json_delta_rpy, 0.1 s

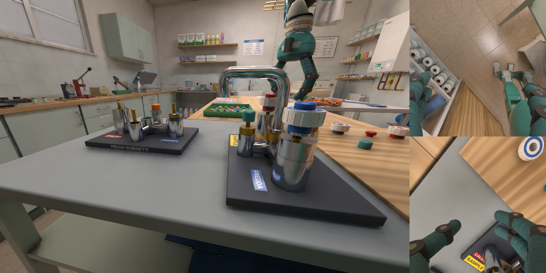R 371 -518 984, -2 0 -100, -100 4 2, 46, tips 0 -32 146, 12 31 147, -12 31 147. L 301 380 1116, 0 0 -100, 0 -100 0, 126, tips 0 75 145, 12 -74 147, -12 -74 147. Base. Head -38 20. Camera 176 -57 1009, 74 -58 -34, -62 -79 0

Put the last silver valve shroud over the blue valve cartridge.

{"right": {"position": {"x": -15.8, "y": -22.4, "z": -1.5}, "rotation": {"roll": -0.2, "pitch": 0.1, "yaw": 0.5}}}
